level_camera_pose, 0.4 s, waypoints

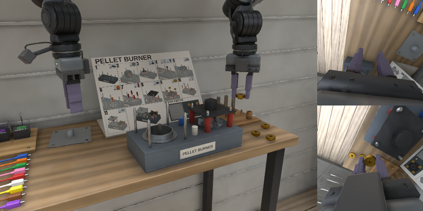R 250 210 736, 0 100 0, -91 0 42, 29. L -218 185 587, 0 100 0, -51 0 86, 36. Base. Camera 373, -1 31 95, 100 3 0
R563552434500600500409500542029 L445546397500600500449500586036 B500500500

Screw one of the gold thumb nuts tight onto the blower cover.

R556550435500600500403500476020
